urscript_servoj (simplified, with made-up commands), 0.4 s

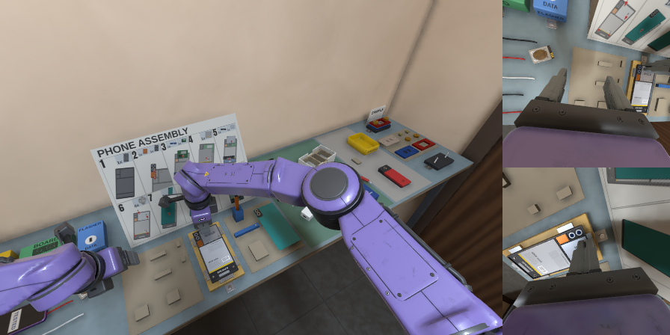R joints 95 -2 61 57 88 82 -64, 571 24 832, 0 0 -100, 100 6 0, 4. L joints 141 55 26 137 47 57 85, 456 224 909, 49 -3 -87, 22 -96 15, 70. Torso joints 726. Base. Camera 132 -19 1449, 73 -17 -66, -22 -97 0
right: servoj([1.6546, -0.0308, 1.0645, 0.9865, 1.5298, 1.4256, -1.1089])
right: rq_move(245)
left: servoj([2.4641, 0.9529, 0.4537, 2.3825, 0.8274, 0.9948, 1.4780])
left: rq_move(66)
set_torso([0.726])
set_base([0.000, 0.000, 0.0000])

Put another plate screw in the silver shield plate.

right: servoj([1.6783, 0.0162, 1.0645, 1.0834, 1.5191, 1.4049, -1.0573])
right: rq_move(240)
set_base([0.000, 0.000, -0.0001])
